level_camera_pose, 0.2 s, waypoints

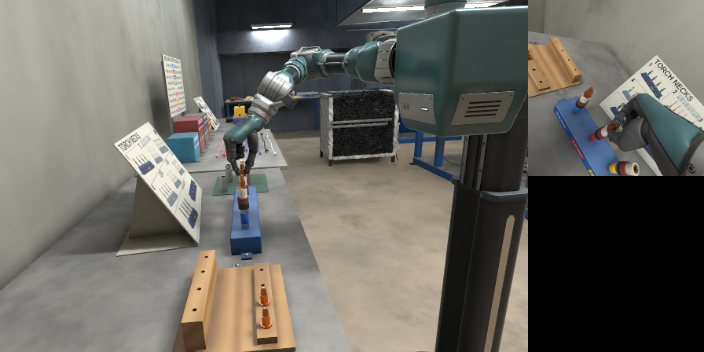R -66 216 785, -4 100 -2, -87 -5 -48, 1, tips 15 36 124, 16 59 125, 7 45 65, -10 41 58, -22 41 52. Base. Camera 1180, -2 29 96, 100 5 0
R483554446496600498413495452001t500500500i500500500m500500500r500500500l500500500 B500500500

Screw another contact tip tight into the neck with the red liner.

R483554446495600500401495512000t501506499i501494498m500499501r499501500l501500501 B501500500
